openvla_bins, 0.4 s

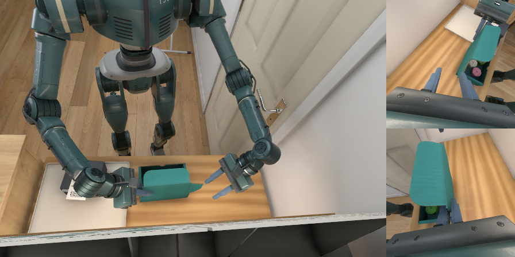R -149 206 746, 57 32 76, 20 84 -50, 5. L 63 191 725, -69 60 40, -42 -79 45, 44. Base. Camera 875, 16 -54 -83

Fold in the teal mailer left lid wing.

128 128 128 128 128 128 0 112 149 160 126 114 132 101 128 128 128
